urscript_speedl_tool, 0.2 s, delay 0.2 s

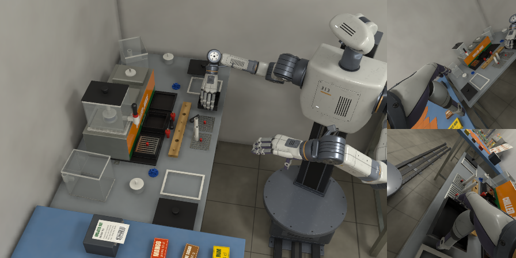R 104 1476 1588, 1 100 0, -18 0 -98, 96, tips 16 -20 119, 21 109 123, 4 102 125, -13 102 121, -28 103 103. L 261 1069 885, -31 93 18, 81 36 -46, 96, tips 15 12 123, 21 -106 124, 4 -106 125, -13 -107 122, -28 -104 102. Base. Camera 1527, 0 73 68, 100 -1 0

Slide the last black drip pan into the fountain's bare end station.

speedl(in_tool([-0.033, 0.006, -0.012, 0.03, -0.01, 0.00]), a=5) # right
rq_move(4) # right
set_thumb([0.000, 0.000, 0.000]) # right
set_index([0.000, 0.000, 0.000]) # right
set_middle([0.000, 0.000, 0.000]) # right
set_ring([0.000, 0.000, 0.000]) # right
set_little([0.000, 0.000, 0.000]) # right
speedl(in_tool([0.000, 0.000, 0.000, 0.00, 0.00, 0.00]), a=5) # left
rq_move(0) # left
set_thumb([0.000, 0.000, 0.000]) # left
set_index([0.000, 0.000, 0.000]) # left
set_middle([0.000, 0.000, 0.000]) # left
set_ring([0.000, 0.000, 0.000]) # left
set_little([0.000, 0.000, 0.000]) # left
set_base([0.000, 0.000, 0.00])
